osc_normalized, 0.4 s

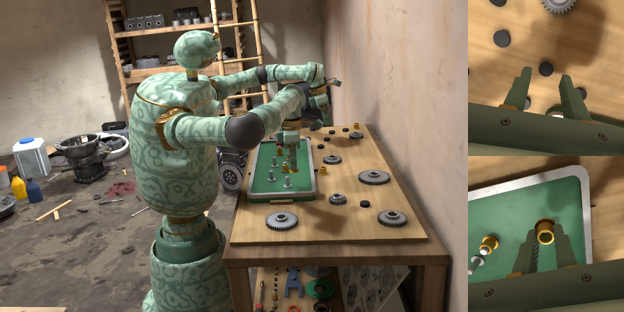R 449 -172 110, -1 0 -100, 1 -100 0, 20. L 589 286 103, 22 3 -97, 8 -100 -1, 38. Base. Camera 471 -1356 617, -16 92 -36, 99 13 -11

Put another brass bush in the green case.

[0.000, 0.000, 0.000, 0.000, 0.000, 0.000, 1.00, 0.418, 0.396, 0.001, 0.002, -0.145, 0.093, 0.32, 0.000, 0.000, 0.000]
